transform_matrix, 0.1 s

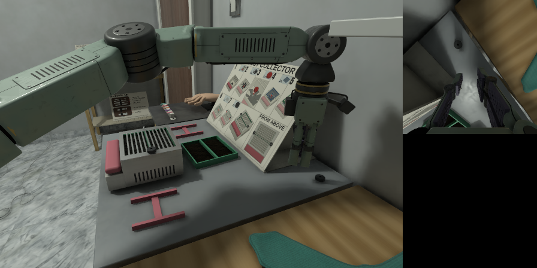R 854 -56 88, -1 0 -100, -73 -68 1, 31. Base. Camera 430 -333 362, 44 79 -43, 86 -50 -3
matrix: 0.679 -0.734 -0.012 0.854 -0.734 -0.679 -0.004 -0.056 -0.005 0.011 -1.000 0.088; gripper: 0.031
base: 0.000 0.000 0.000

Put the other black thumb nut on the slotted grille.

matrix: 0.880 -0.475 0.005 0.901 -0.475 -0.880 0.003 -0.074 0.003 -0.004 -1.000 0.075
